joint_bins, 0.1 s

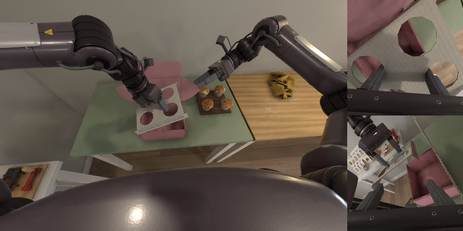R joints 82 56 -71 88 -79 53 66, 480 -146 315, -24 85 -48, 82 -9 -56, 86. L joints 122 37 -110 119 -56 22 143, 418 30 264, 3 -34 -94, -58 -77 26, 75. Torso joints 798. Base. Head -6 57. Camera 125 -9 645, 53 -5 -84, -10 -100 0

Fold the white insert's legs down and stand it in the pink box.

147 127 96 126 128 132 100 200 123 125 124 123 132 125 121 151 129 128 128 128 128 128
